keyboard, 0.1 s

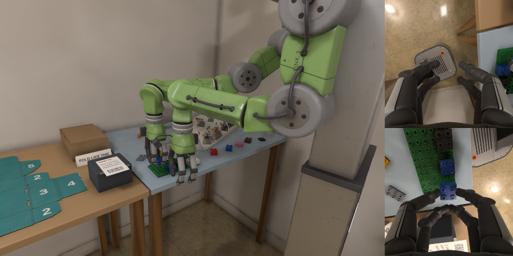R -122 401 758, 1 100 0, 48 -1 -87, 25, tips 19 -21 145, 18 20 146, -18 5 145, -18 -5 145. L -21 380 619, 0 100 0, -40 0 92, 36, tips 19 26 147, 18 -26 146, -18 -26 146, -18 26 147. Base. Camera 467, 1 34 94, 100 -3 0

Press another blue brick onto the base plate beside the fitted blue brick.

R> a1 f8 s1 q2 x15
